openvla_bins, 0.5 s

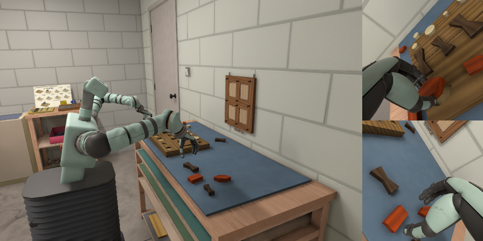R 33 149 1033, 5 97 23, 78 -18 60, 50, tips 13 8 104, 17 70 106, 4 71 105. L -246 21 1737, 4 96 26, -86 16 -48, 22, tips 13 -21 104, 17 -56 105, 3 -56 105. Base. Camera 568, -3 -96 -27

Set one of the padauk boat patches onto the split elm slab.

128 127 130 128 128 128 159 128 128 128 128 128 128 128 128 128 128 128 130 127 128 128 24 128 128 128 128 128 128 128 128 128 127 128 128
